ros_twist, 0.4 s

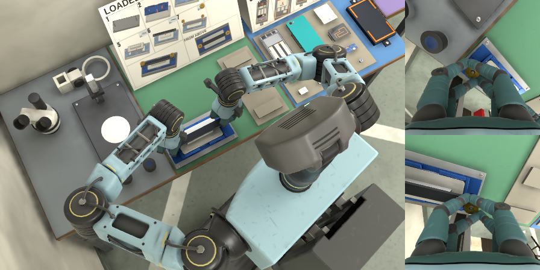R 341 -121 869, 0 0 -100, 0 -100 0, 0, tips 19 -9 132, 19 1 127, -19 14 133, -19 6 124. L 388 59 871, 0 1 -100, 48 -88 -1, 0, tips 20 -2 127, 19 -11 132, -19 3 125, -19 11 133. Base. Camera 24 297 2151, 24 -24 -94, -69 -72 1

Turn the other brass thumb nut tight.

right_twist: {linear: {x: -0.003, y: 0.002, z: -0.002}, angular: {x: 0.00, y: 0.00, z: 0.63}}
right_gripper: {position: 0.039}
right_thumb: {thumb_x: 0.000, thumb_y: -0.066, thumb_z: 0.010}
right_index: {index_x: 0.000, index_y: 0.083, index_z: 0.016}
right_middle: {middle_x: 0.000, middle_y: 0.074, middle_z: 0.016}
right_ring: {ring_x: 0.000, ring_y: -0.088, ring_z: 0.014}
left_twist: {linear: {x: 0.001, y: 0.001, z: -0.001}, angular: {x: -0.01, y: -0.02, z: 0.64}}
left_gripper: {position: 0.039}
left_thumb: {thumb_x: 0.000, thumb_y: 0.078, thumb_z: 0.010}
left_index: {index_x: 0.000, index_y: -0.075, index_z: 0.018}
left_middle: {middle_x: 0.000, middle_y: -0.086, middle_z: 0.015}
left_ring: {ring_x: 0.000, ring_y: 0.078, ring_z: 0.019}
cmd_vel: {linear: {x: 0.000, y: 0.000}, angular: {z: 0.000}}
